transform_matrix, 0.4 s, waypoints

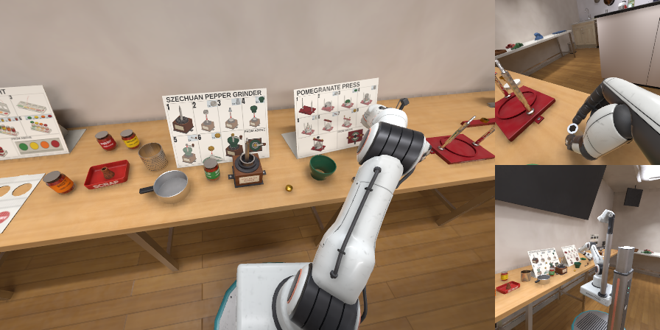R 610 -602 845, 33 -64 -69, -89 -46 0, 10, tips 21 43 177, 22 88 179, 9 61 105, -14 57 94, -30 55 85. Base. Head -1 48. Camera 21 153 1426, 67 -1 -75, -2 -100 0
matrix: 0.319 -0.890 0.326 0.610 -0.616 -0.456 -0.642 -0.602 0.720 0.004 -0.694 0.845; gripper: 0.010; thumb: 0.021 0.043 0.177; index: 0.022 0.088 0.179; middle: 0.009 0.061 0.105; ring: -0.014 0.057 0.094; little: -0.030 0.055 0.085
base: 0.000 0.000 0.000
head: -0.017 0.839

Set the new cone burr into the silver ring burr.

matrix: 0.320 -0.890 0.326 0.610 -0.623 -0.456 -0.635 -0.602 0.714 0.000 -0.700 0.845; gripper: 0.000; thumb: 0.023 0.060 0.172; index: 0.025 0.073 0.173; middle: 0.009 0.061 0.100; ring: -0.014 0.057 0.090; little: -0.029 0.055 0.081
